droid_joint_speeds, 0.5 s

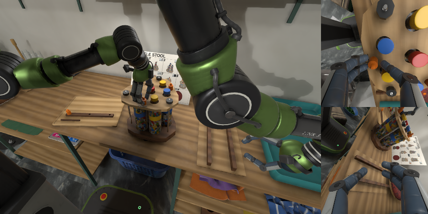R joints 78 22 57 0 -106 -121, 231 -566 178, 41 74 -54, 63 19 75, 32, tips 0 -25 145, 12 24 147, -12 24 147. L joints -61 6 100 -24 -80 -137, 330 -159 244, -8 2 -100, 95 -29 -9, 27, tips 0 22 146, 12 -22 146, -12 -22 146. Torso joints 844. Base. Camera -124 -343 604, 74 18 -64, 24 -97 0

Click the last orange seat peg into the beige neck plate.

[0.00, 0.00, 0.01, 0.00, 0.00, 0.00, 0.75, 0.000, 0.000, 0.000, 0.000, 0.000, 0.000, 0.000, 0.000, 0.000, 0.07, -0.07, 0.30, -0.03, -0.25, -0.02, 0.77, 0.000, 0.004, -0.001, 0.000, -0.003, 0.000, 0.000, -0.004, 0.000, 0.000, 0.000, 0.000, 0.000]
